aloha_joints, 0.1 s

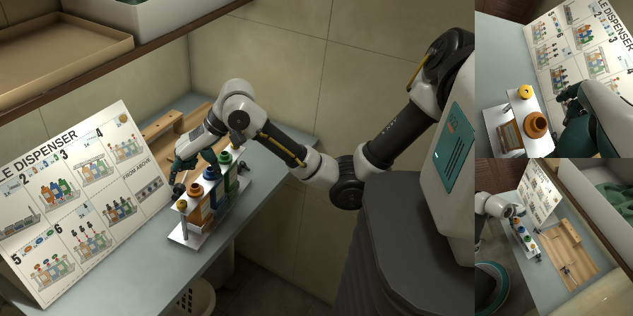R joints 19 4 112 12 -95 -12, 498 -222 162, 0 -3 -100, 96 28 0, 68, tips 15 -10 124, 15 102 124, 6 44 74, -10 40 66, -21 39 60. Torso joints 450. Base. Camera 339 487 808, 6 -77 -63, -100 -8 0
[0.327, 0.064, 1.958, 0.206, -1.651, -0.210, 0.71, 0.015, -0.010, 0.124, 0.015, 0.102, 0.124, 0.006, 0.044, 0.074, -0.010, 0.040, 0.066, -0.021, 0.039, 0.060, 0.450, 0.000, 0.000, 0.000]

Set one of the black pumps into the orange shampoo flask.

[0.351, 0.132, 1.960, 0.177, -1.690, -0.214, 0.48, 0.015, 0.005, 0.124, 0.015, 0.086, 0.125, 0.006, 0.043, 0.075, -0.010, 0.040, 0.066, -0.021, 0.039, 0.060, 0.450, 0.000, 0.000, 0.000]
